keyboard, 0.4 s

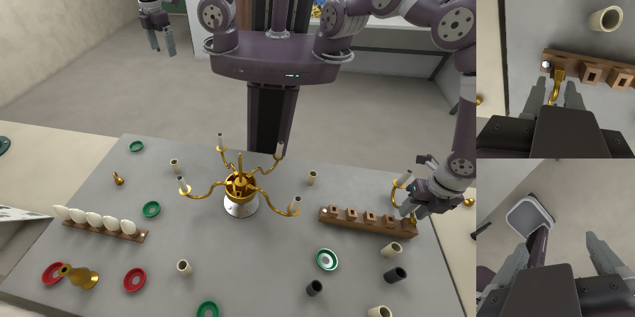R -285 345 834, 1 100 0, -77 1 63, 94. L 482 590 289, -1 100 -2, -98 0 22, 33. Base. Camera 670, -2 76 65, 100 3 0

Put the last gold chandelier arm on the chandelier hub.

L> a2
